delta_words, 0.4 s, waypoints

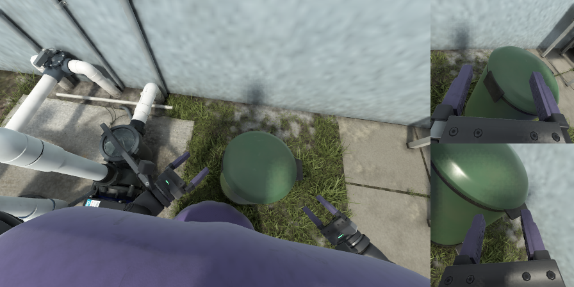R 276 494 5, -54 28 80, 47 -69 55, 42. L -56 434 109, 69 12 71, 70 -31 -64, 68. Camera 901, 0 93 36, 100 0 0

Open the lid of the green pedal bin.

R right 34 down 23 away 37 tipaway 8 ccw 8 tipright 25 L right 0
